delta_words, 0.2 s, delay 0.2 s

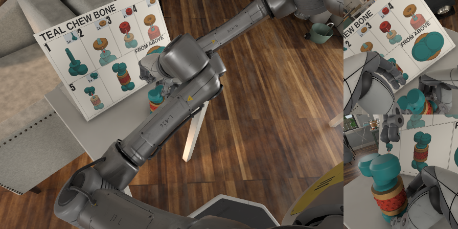R -12 672 455, -37 67 -65, -87 0 50, 12, tips 15 31 134, 17 68 135, 7 48 67, -11 46 60. L -12 538 452, 0 100 0, 62 0 -78, 47, tips 13 -19 134, 26 -82 135, 8 -82 136, -11 -44 72. Base. Camera 691, 5 84 54, 100 -6 0

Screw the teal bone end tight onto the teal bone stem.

R right 0 close 12t498508498i501493498m500499501r500499501 L down 7 away 1 ccw 1 close 5t501496500i500503500m499505499r500500500 B500500500
